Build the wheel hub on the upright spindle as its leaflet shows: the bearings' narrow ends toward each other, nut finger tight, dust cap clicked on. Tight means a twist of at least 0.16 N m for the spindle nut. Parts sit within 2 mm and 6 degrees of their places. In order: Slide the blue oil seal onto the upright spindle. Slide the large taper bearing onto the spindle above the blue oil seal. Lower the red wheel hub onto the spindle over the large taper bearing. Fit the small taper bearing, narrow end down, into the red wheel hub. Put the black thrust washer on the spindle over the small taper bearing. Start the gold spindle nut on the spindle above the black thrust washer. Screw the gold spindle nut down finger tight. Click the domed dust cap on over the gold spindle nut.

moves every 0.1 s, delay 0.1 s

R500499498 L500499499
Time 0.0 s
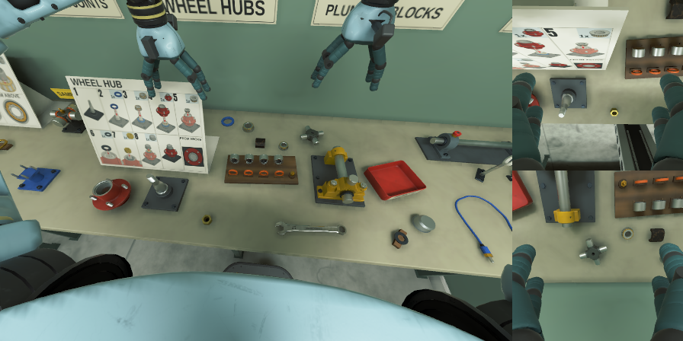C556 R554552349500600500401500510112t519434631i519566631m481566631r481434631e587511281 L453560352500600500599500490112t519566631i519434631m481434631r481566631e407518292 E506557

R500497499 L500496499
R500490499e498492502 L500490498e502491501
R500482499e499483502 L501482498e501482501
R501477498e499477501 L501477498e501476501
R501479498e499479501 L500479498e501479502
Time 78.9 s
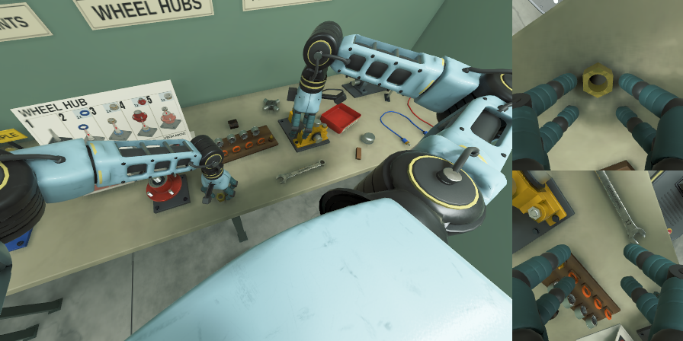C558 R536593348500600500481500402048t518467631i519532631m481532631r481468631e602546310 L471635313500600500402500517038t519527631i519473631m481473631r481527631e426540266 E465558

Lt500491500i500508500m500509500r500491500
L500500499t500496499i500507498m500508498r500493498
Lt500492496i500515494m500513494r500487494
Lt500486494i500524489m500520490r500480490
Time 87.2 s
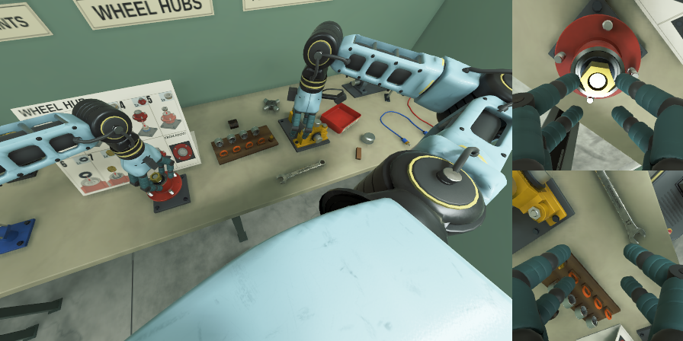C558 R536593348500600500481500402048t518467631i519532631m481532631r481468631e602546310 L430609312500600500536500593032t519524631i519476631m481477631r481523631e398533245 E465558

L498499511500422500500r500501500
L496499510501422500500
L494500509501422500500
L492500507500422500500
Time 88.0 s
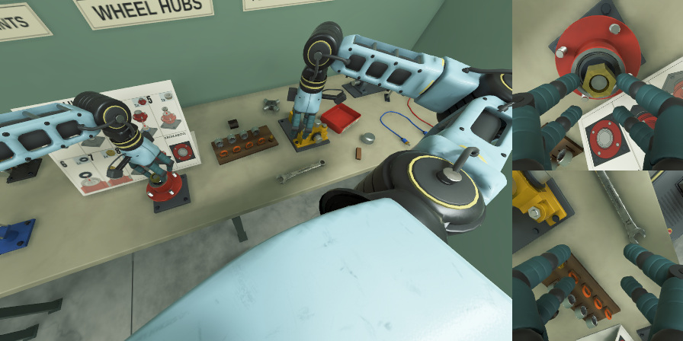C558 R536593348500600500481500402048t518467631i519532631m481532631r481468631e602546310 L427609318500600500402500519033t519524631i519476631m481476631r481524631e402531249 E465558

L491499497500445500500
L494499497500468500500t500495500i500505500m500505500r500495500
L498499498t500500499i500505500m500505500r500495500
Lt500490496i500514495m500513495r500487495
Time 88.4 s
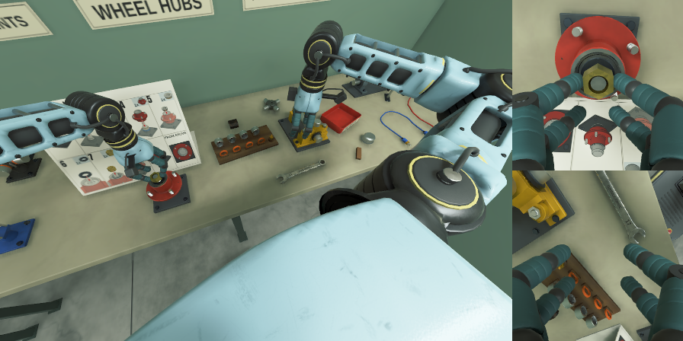C558 R536593348500600500481500402048t518467631i519532631m481532631r481468631e602546310 L424608318500600500407500462025t519521632i519480631m481481631r481519631e403527248 E465558

Lt500481492i500527487m500525488r500474488
Lt500474488i500535479m500531481r500468480
Lt500476489i500534480m500522486r500478486
Li500533481m500519488r500481488
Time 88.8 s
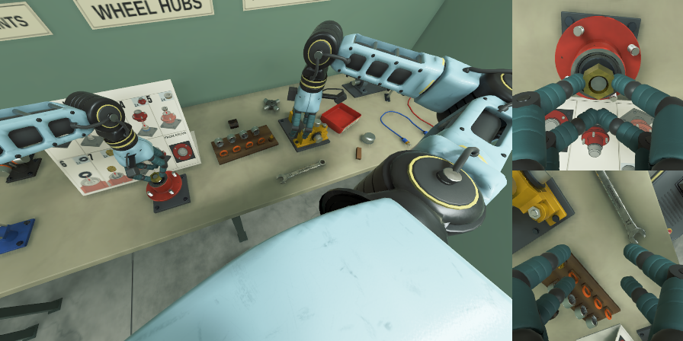C558 R536593348500600500481500402048t518467631i519532631m481532631r481468631e602546310 L424609318500600500408500461021t519519630i519482631m481495626r481505626e403527248 E465558

L502499499500513500500t500477491i500532483m500518490r500483490
L506499500500536500500t500478491m500517490
L509499500500558500500i500531483
L512499498500572500500i500531484m500516491r500484491
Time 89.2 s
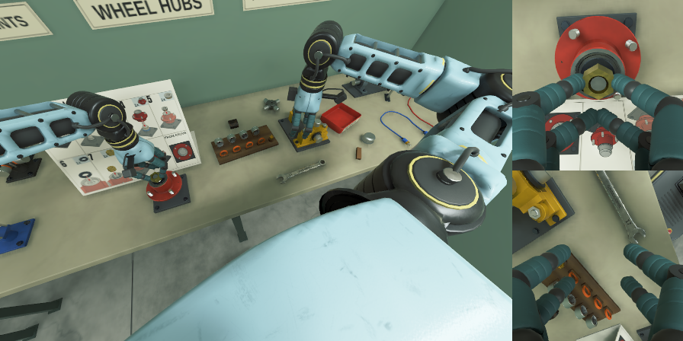C558 R536593348500600500481500402048t518467631i519532631m481532631r481468631e602546310 L425609318500600500402500480021t519519630i519482631m481495626r481505626e403528249 E465558

L512499496501577500500t500479492i500530485m500515492r500485492
L512499494501578500500t499480492i500529485
L511499491500578500500m500514492r500486492
L509499490500578500500t500481493i500528487m500513493e495506497
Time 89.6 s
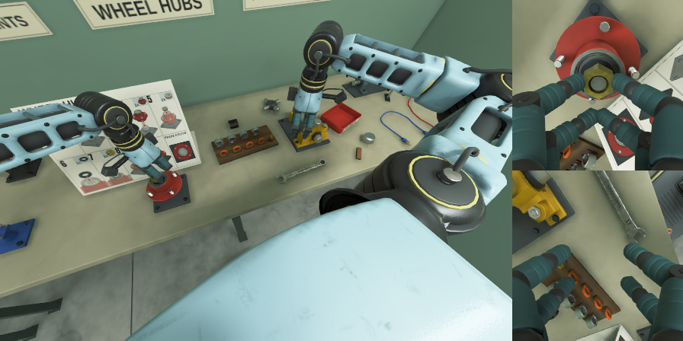C558 R536593348500600500481500402048t518467631i519532631m481532631r481468631e602546310 L429609317500600500420500560021t519519630i519482631m481495626r481505626e402531249 E465558

L507499488500578500500i500527487m500512493r500487493e494504495
L505499487500578500500t500482493i500526487r500488493e493503493
L503500486500579500500m500511494r500488494e492504492
L500500486500579500500t499483494i500525488m500510495r500489494
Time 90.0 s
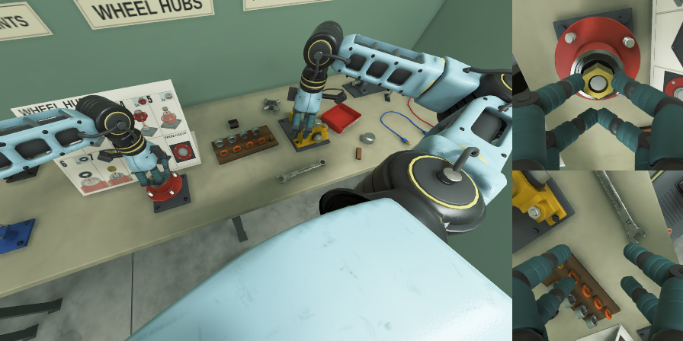C558 R536593348500600500481500402048t518467631i519532631m481532631r481468631e602546310 L430609314500600500494500600021t519519630i519482631m481495626r481505626e400532247 E465558

L497500487500579500500r500490495
L495499488500578500500i500525489
L493499489500578500500t500484494i500524489m500509495
L491500491500578500500r500491495
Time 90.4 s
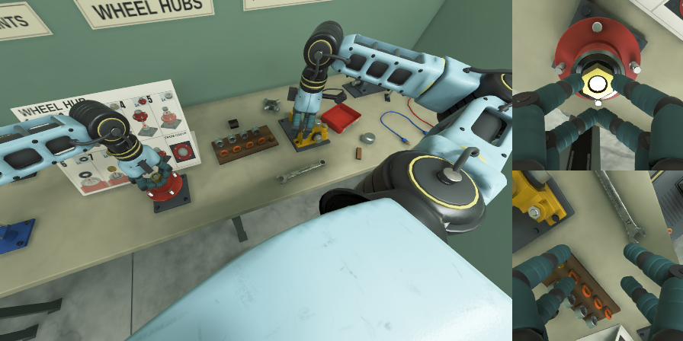C558 R536593348500600500481500402048t518467631i519532631m481532631r481468631e602546310 L429609310500600500573500568021t519518631i519481631m481494626r481506627e397534244 E465558

L490500493500579500500t500485495m500508496e494504493
L489500496500579500500t500486495i500524490r500492496
L489499498499579500500i500523490
L489499501499579500500t499487495
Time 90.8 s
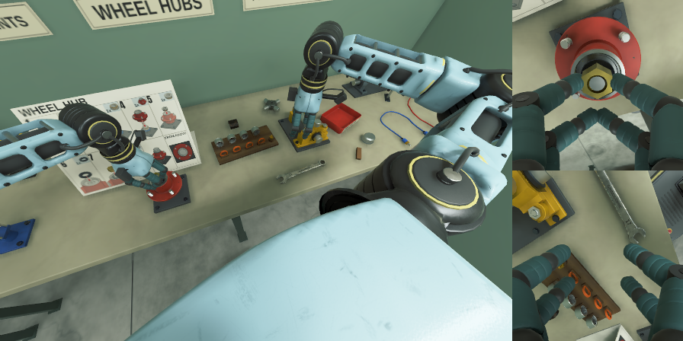C558 R536593348500600500481500402048t518467631i519532631m481532631r481468631e602546310 L425609309500600501599500488021t519518630i519481631m481494626r481506627e395536241 E465558

L490500504500579500500m500507496r500493496
L492500506500578500500
L493500507500578500500
L495500509500579500500e505505508
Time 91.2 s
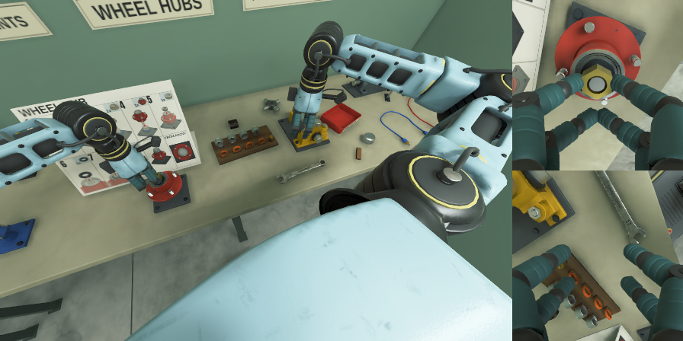C558 R536593348500600500481500402048t518467631i519532631m481532631r481468631e602546310 L422609311500600500555500416021t518518630i519481631m481494626r481506627e394538241 E465558

L498500508500566500500
L499500505500543500500
Lt500493498i500513496m500504498r500496498
L500499499500506500500t500499500i500499500m500500501r500500501
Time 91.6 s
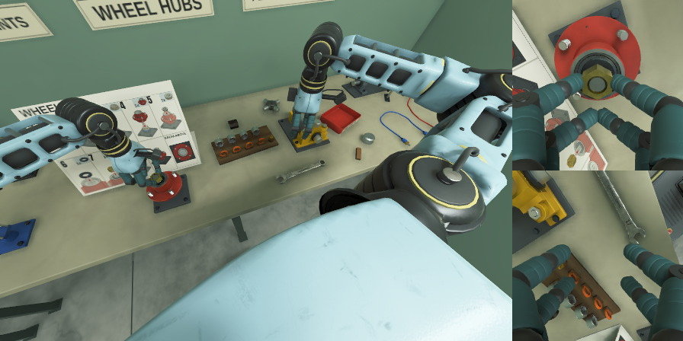C558 R536593348500600500481500402048t518467631i519532631m481532631r481468631e602546310 L421609314500600500490500400021t518518630i519481631m481494626r481506627e395540243 E465558

L500499496500487500500t500502500i500498500m500498500r500502500
L500500492500463500500t500504500i500496500m500496500r500504500
L501500489500441500500t500504500i500496500m500496500r500504500
L503500488500429500500
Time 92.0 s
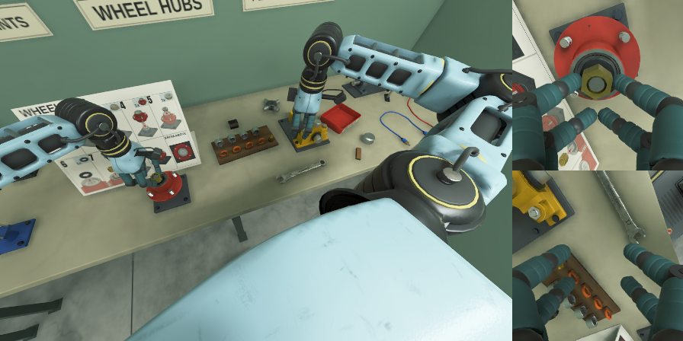C558 R536593348500600500481500402048t518467631i519532631m481532631r481468631e602546310 L421609313500600500509500400028t518521631i519477631m481491627r481509627e395540243 E465558

L506499488500424500500t500501500m500498500r500502500e498492495
L508499489500423500500t500499500
L510499491500422500500t500499500i500501500m500495501r500505501
L511499494500422500500t500501500m500492503r500508503
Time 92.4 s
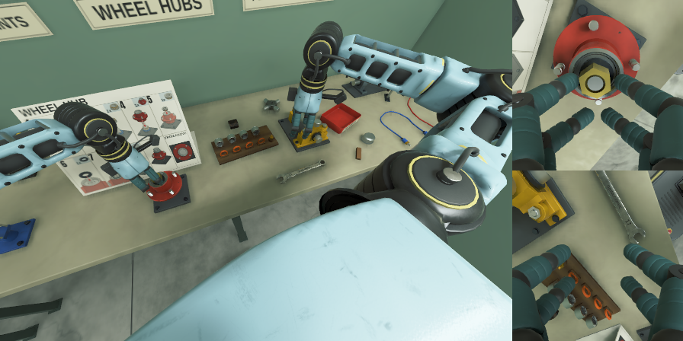C558 R536593348500600500481500402048t518467631i519532631m481532631r481468631e602546310 L423609310500600500580500440032t518523631i519475631m481489627r481511627e394538241 E465558

L512499496500422500500m500490503r500510503
L512500499500422500500
L512500501500422500500r500505501e507493508
L511500504500422500500m500497501e509492510
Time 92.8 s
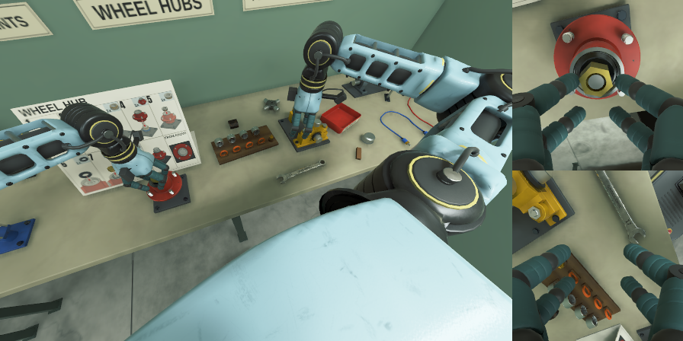C558 R536593348500600500481500402048t518467631i519532631m481532631r481468631e602546310 L427609309500600500598500522032t518524631i519475631m481479630r481521630e395536241 E465558

L509499507500422500500r500502501
L507499509500421500500m500498501r500502501
L505499510500422500500
L503500510500422500500
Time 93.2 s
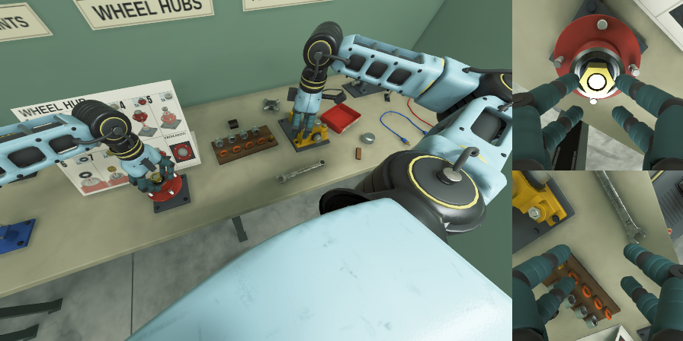C558 R536593348500600500481500402048t518467631i519532631m481532631r481468631e602546310 L430609312500600500546500589032t518524631i519476631m481477631r481523631e397534244 E465558

L500500510501422500500m500499500
L497499510501422501500e510494509
L495499510500422500500e510492508
L492499509500422500500e509493507
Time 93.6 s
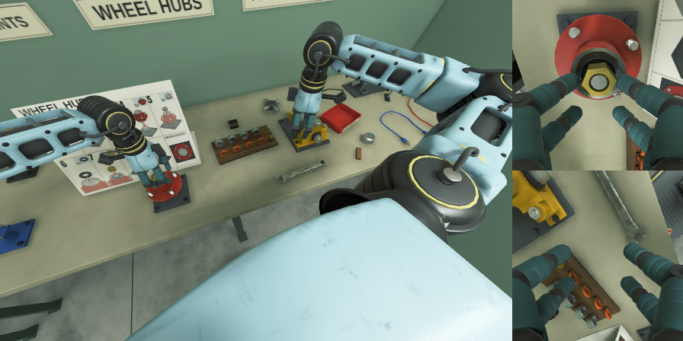C558 R536593348500600500481500402048t518467631i519532631m481532631r481468631e602546310 L430609315500600500462500592032t518524631i519476631m481476631r481524631e400533247 E465558

L491499507500422500500
L489499504500422500500
L488499502500422500500
L488500499500422500500
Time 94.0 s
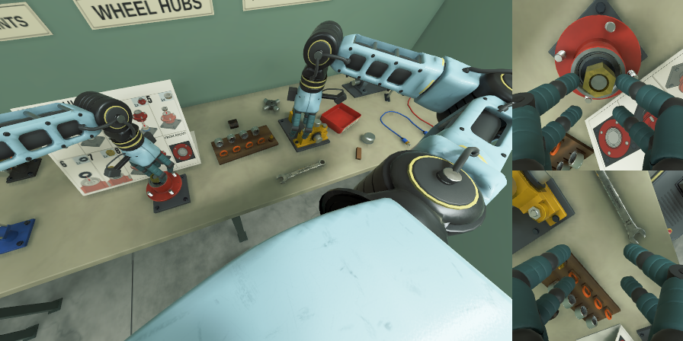C558 R536593348500600500481500402048t518467631i519532631m481532631r481468631e602546310 L427609318500600500405500530033t518524631i519476631m481476631r481524631e402530249 E465558

L489499498500435500500i500506500m500505500r500495500
L493499497500457500500
Li500506500m500505500r500495500
Li500505500m500505500r500495500
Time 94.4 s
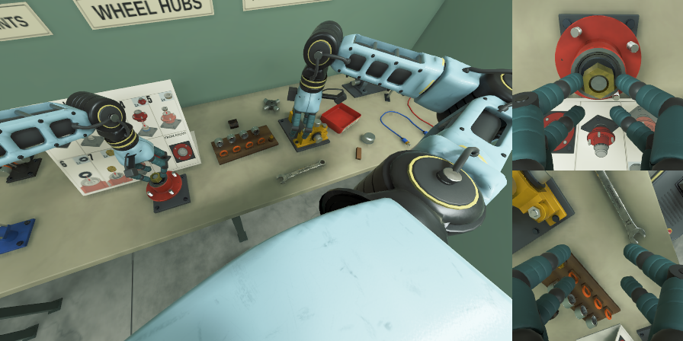C558 R536593348500600500481500402048t518467631i519532631m481532631r481468631e602546310 L424609318500600500407500464028t518524631i519480631m481480631r481520631e403528249 E465558

Lt500494498i500510496m500508497r500491497
Lt500485495i500523490m500520491r500479491
Lt500477491i500534481m500530483r500469482
Lt500477490i500536478m500527483r500473482
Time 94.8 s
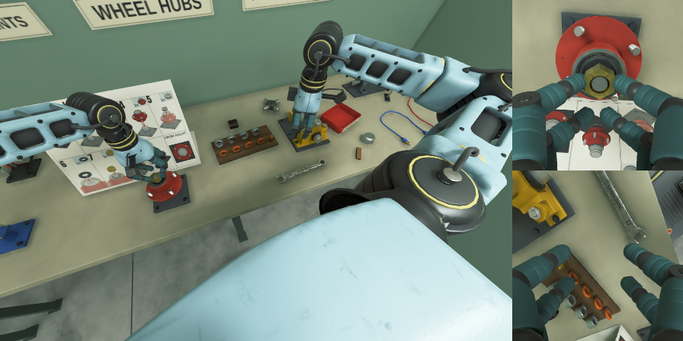C558 R536593348500600500481500402048t518467631i519532631m481532631r481468631e602546310 L424609318500600500408500461022t518520630i519483631m481493626r481506627e403528248 E465558

L500499498500504500500t500476489i500538476m500523485r500477484
L503499499500524500500t500477490m500523486r500477486
L507499500500548500500i500538477
L510499499501566500500m500522486r500478485
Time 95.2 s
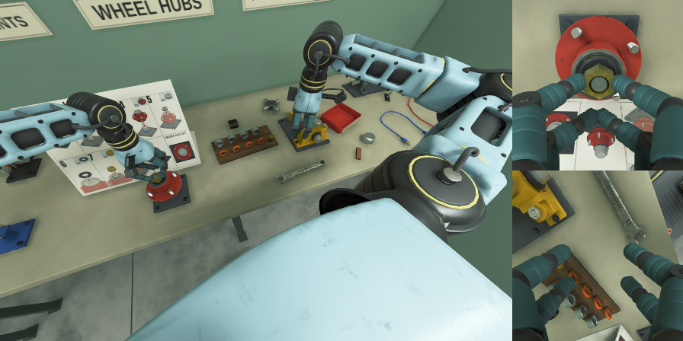C558 R536593348500600500481500402048t518467631i519532631m481532631r481468631e602546310 L425609318500600500404500473020t518519629i519483631m481495626r481505626e403529248 E465558

L512499497501575500500i500537478m500522486r500478485
L511499495501577500500t500478491i500536479m500521487r500479486e499505501
L511500493500578500500
L509499491500578500500t500479492i500535480m500520488r500480487
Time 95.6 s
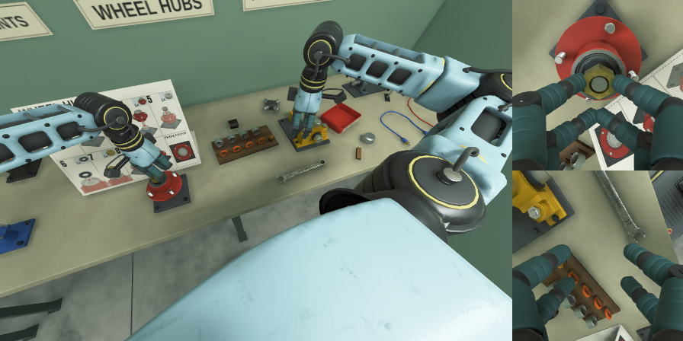C558 R536593348500600500481500402048t518467631i519532631m481532631r481468631e602546310 L428609317500600500414500551020t518520629i519483631m481495626r481505627e402531249 E465558

L508499489500579500500
L505500488500579500500i500534481m500519488r500481488
L503500487500579500500
L501500487500578500500t500480492i500533482m500518489r500482489
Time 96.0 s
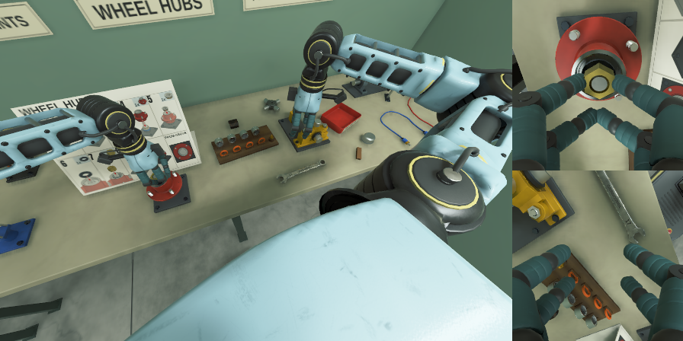C558 R536593349500600500481500402048t518467631i519532631m481532631r481468631e602546310 L430609314500600500484500599021t518520630i519483631m481494627r481505627e400533247 E465558

L499499487500578500500e491503490
L496500488500579500500t500481493i500532483m500517490e491504490
L494500489500579500500r500483490e491505490
L492500491500579499500e492506491
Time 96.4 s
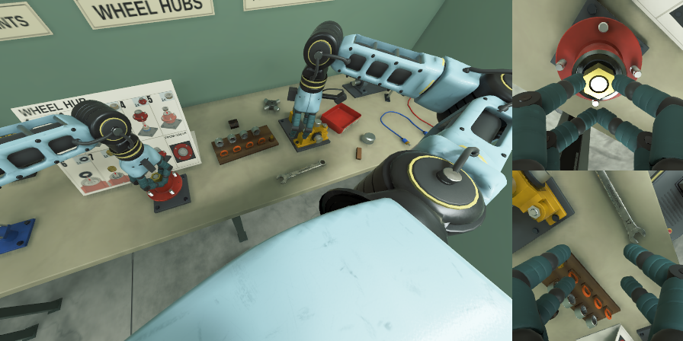C558 R536593348500600500481500402048t518467631i519532631m481532631r481468631e602546310 L429609311499600500566500576021t519519630i519483631m481494627r481505627e398534244 E465558

L491500493500579499500t500482493i500531483r500484490e493506492
L490500495500579500500i500531484m500516491
L490500497500579500500t500483494r500485491
L490500500500579500500
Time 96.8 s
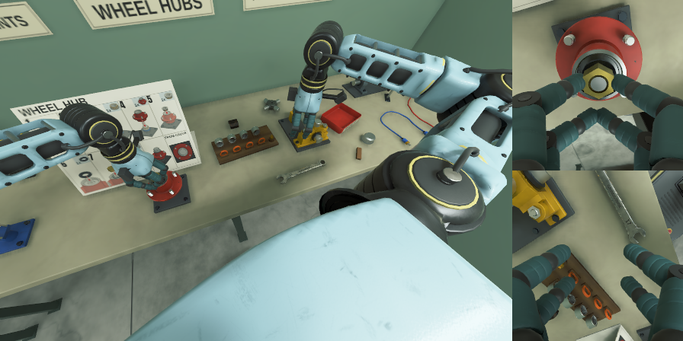C558 R536593348500600500481500402048t518467631i519532631m481532631r481468631e602546310 L425609309500600501599501487021t519519630i519482631m481494627r481505627e394536241 E465558

L491500502499578500500t500484494i500530485m500515492
L492500505499579500500
L493500506500579500500t500485494m500514492r500486492e503505506
L495500508500579500500i500529485
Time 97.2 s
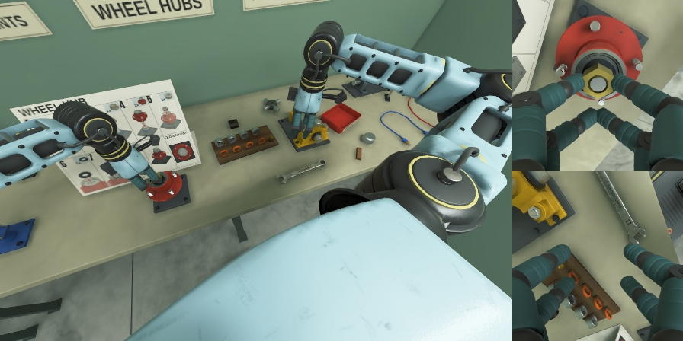C558 R536593348500600500481500402048t518467631i519532631m481532631r481468631e602546310 L422609311500600500563500422021t519519630i519482631m481494627r481505627e394538240 E465558

L498500508500575500500
L499500505500554500500
L500500502500531500500t500489496i500523490m500510494r500490494
Lt500496499i500508497m500504498r500496498
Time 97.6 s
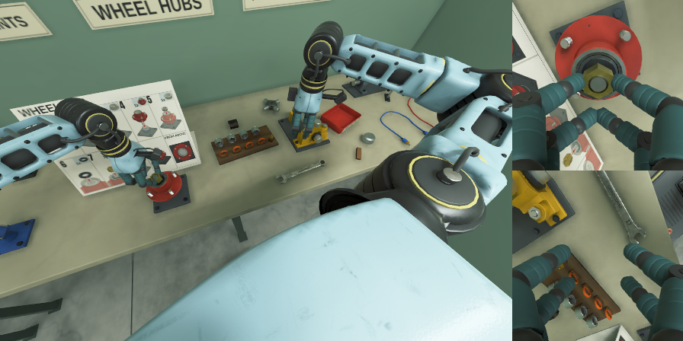C558 R536593348500600500481500402048t518467631i519532631m481532631r481468631e602546309 L421609314500600501493500400021t519519630i519482631m481494627r481505627e395540242 E465558

L500500497500499500500t500501500i500499500m500499500r500501500
L500500493500475500500t500503500i500497500m500497500r500503500
L501500490500451500500t500505500i500496500m500496500r500504500
L503500488500434500500
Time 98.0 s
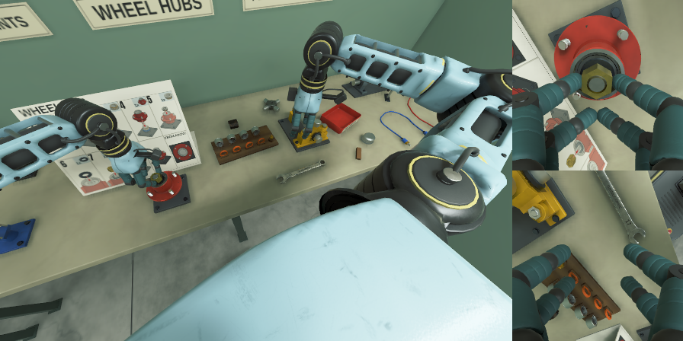C558 R536593348500600500481500402048t518467631i519532631m481532631r481468631e602546310 L421609313500600501500501400027t519521630i519478632m481492627r481507627e395540243 E465558

L505500488500426499500t500499500e498493496
L507499489500423499500
L508499490500422499500i500501499
L510499492500422500500
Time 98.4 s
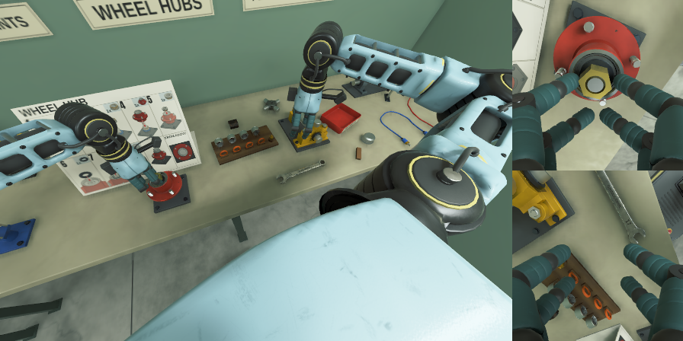C558 R536593348500600500481500402048t518467631i519532631m481532631r481468631e602546310 L423609310500600500573500431030t519522630i519476632m481489627r481510627e394538241 E465558

L511500495500422500500t500501500i500500499m500492502r500509502
L512500498500422500500t500502501i500499500m500490503r500511503e505493505
L512500500500422500500
L512499502500422500500
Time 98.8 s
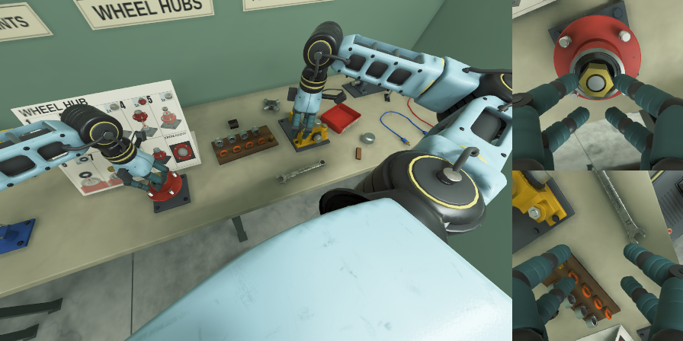C558 R536593348500600500481500402048t518467631i519532631m481532631r481468631e602546310 L426609309500600500599500511031t519523630i519475631m481482629r481517629e394537241 E465558

L511499505500422500500m500497501r500503501
L508499507500422500500i500501500m500497501r500503501
L506499509500422500500t500501500m500497501r500503501e510495511
L504499510501422500500e511494512
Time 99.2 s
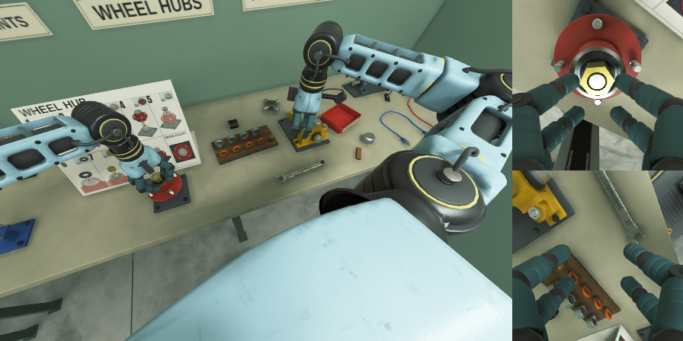C558 R536593348500600500481500402048t518467631i519532631m481532631r481468631e602546310 L430609311500600500556500583032t519523631i519475631m481478630r481522631e397535244 E465558

L502499511501422500500e511493511
L499500511500422500500m500499500r500501500
L496499511500422500500m500499500r500501500
L493500509500422500500
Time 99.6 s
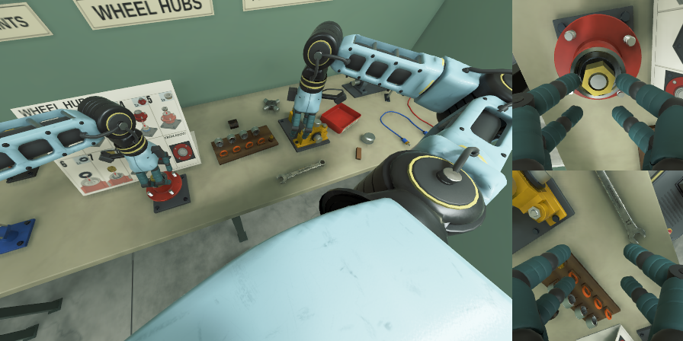C558 R536593348500600500481500402048t518467631i519532631m481532631r481468631e602546310 L430609315500600500473500596032t519524631i519476631m481477631r481523631e400533247 E465558

L491500507501422500500
L490499505501422500500
L488499503500422500500
L488499501500422500500e504492501
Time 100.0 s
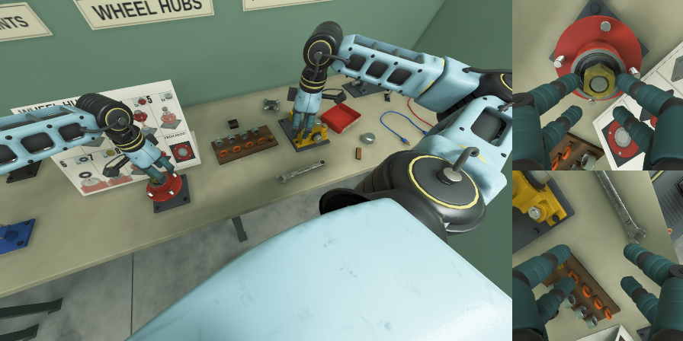C558 R536593348500600500481500402048t518467631i519532631m481532631r481468631e602546310 L428609318500600500409500541032t519524631i519476631m481476631r481524631e402532249 E465558

L488499498500426500500t500495500i500505500m500504500r500495500e503491500
L491500497500445500500
L495499498500468500500i500505500m500504500r500495500
L498500498t500501500i500505500m500504500r500495500
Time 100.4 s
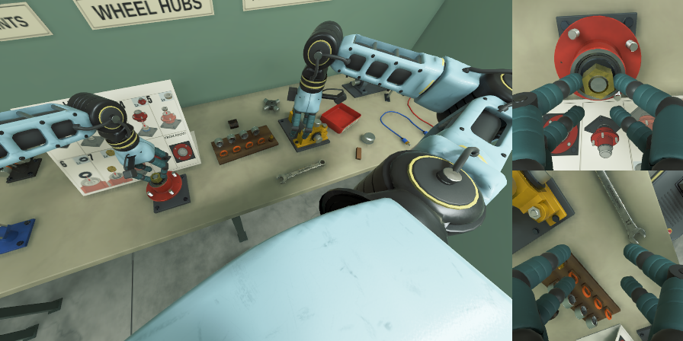C558 R536593348500600500481500402048t518467631i519532631m481532631r481468631e602546310 L424609318500600500405500468026t519521631i519479631m481479631r481520631e403529248 E465558

Lt500499500i500501500m500501500r500499500
Lt500489496i500515494m500514495r500486494
Lt500479491i500528486m500527487r500473486
Lt500473487i500537478m500533480r500467479
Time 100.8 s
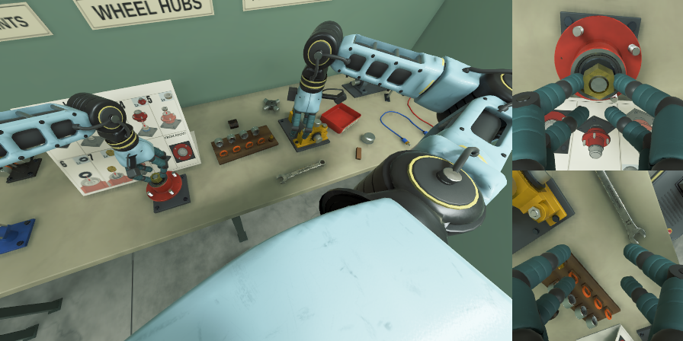C558 R536593348500600500481500402048t518467631i519532631m481532631r481468631e602546310 L424609318500600500408500461022t519520631i519482631m481488629r481511629e403528249 E465558

Lt500475489i500535480m500522486r500478486
L502499499500513500500t500476490m500520488r500481489
L506499500500536500500t500477490i500534481m500519489
L510499500500558500500i500533482r500482490
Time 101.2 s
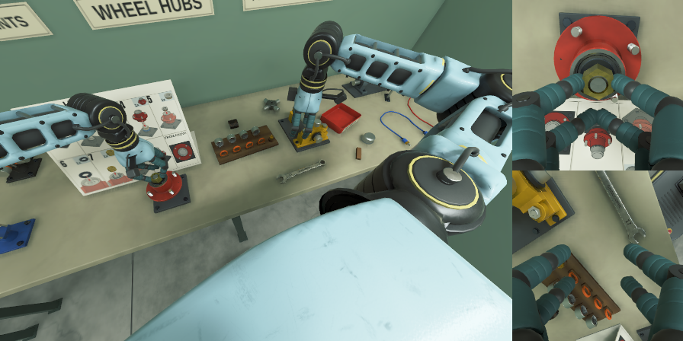C558 R536593348500600500481500402048t518467631i519532631m481532631r481468631e602546310 L424609318500600500405500468021t519519630i519482631m481494626r481504626e403529249 E465558

L512499498500572500500t500479491i500532483m500517490r500483490
L512499496501577500500i500531484m500517491r500484491
L512499493501578500500t499480492i500530485m500516491r500485491
L511499491500578500500i500529485m500515491
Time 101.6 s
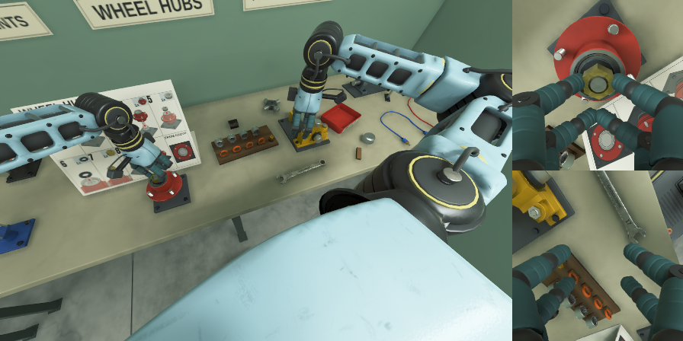C558 R536593348500600500481500402048t518467631i519532631m481532631r481468631e602546310 L428609318500600500410500543021t519519630i519482631m481494627r481504626e402531249 E465558

L509499489500578500500t500481493i500529486m500514492r500486492e496504497
L507499488500578500500i500528487r500487493e495502495
L505499487500578500500t500481493i500527487m500513493
L502499486500578500500t500482493r500488493
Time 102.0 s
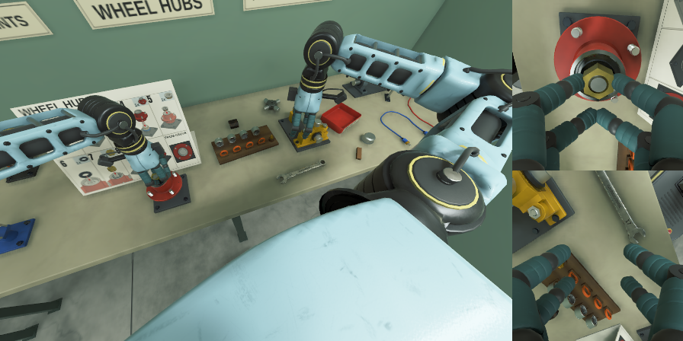C558 R536593348500600500481500402048t518467631i519532631m481532631r481468631e602546310 L430609315500600500474500597021t519519630i519482631m481494627r481505626e401532248 E465558

L499499486500579500500i500526488m500512494r500488494
L497499487500579500500t499483494m500511494r500489494
L495499488500579500500i500525488
L493499489500578500500t499484494i500525489r500490495
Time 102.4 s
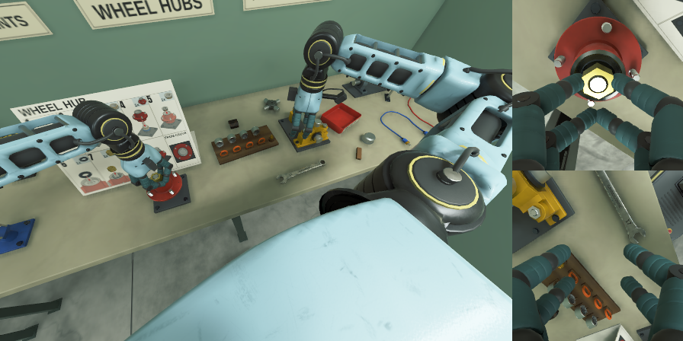C558 R536593348500600500481500402048t518467631i519532631m481532631r481468631e602546310 L430609311500600500558500582021t519519630i519482631m481494627r481505626e398534244 E465558

L491499491500578500500m500510495e493504492
L490499493500578500500t500485494i500524489r500491495
L489499496500579500500t500486495m500509496
L489499499500579500500i500524490r500492496
